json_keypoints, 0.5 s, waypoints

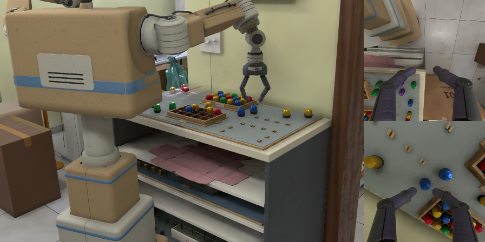R 498 -395 75, 0 0 -100, -30 95 0, 31, tips 0 -24 146, 0 24 146. L 316 259 186, -1 0 -100, 26 97 0, 35, tips 0 26 147, 0 -25 146. Base. Camera -1097 -814 550, 86 40 -32, 40 -91 -4
{"right": {"points": [497.6, -395.4, 195.0, 505.8, -419.4, 74.9, 490.3, -370.8, 75.0], "thumb": [0.0, -23.7, 146.1], "index": [0.0, 23.9, 146.3]}, "left": {"points": [316.4, 259.1, 305.5, 322.8, 285.7, 185.5, 308.8, 232.7, 185.5], "thumb": [0.0, 26.0, 146.5], "index": [0.0, -25.4, 146.5]}, "base": [0.0, 0.0, 0.000]}

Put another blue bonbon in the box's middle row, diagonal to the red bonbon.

{"right": {"points": [497.8, -394.0, 164.9, 506.5, -419.8, 44.8, 489.9, -367.5, 44.9], "thumb": [0.0, -25.7, 146.1], "index": [0.0, 25.9, 146.3]}, "left": {"points": [316.4, 259.2, 305.5, 322.8, 285.7, 185.5, 308.8, 232.8, 185.6], "thumb": [0.0, 26.0, 146.6], "index": [0.0, -25.2, 147.0]}}
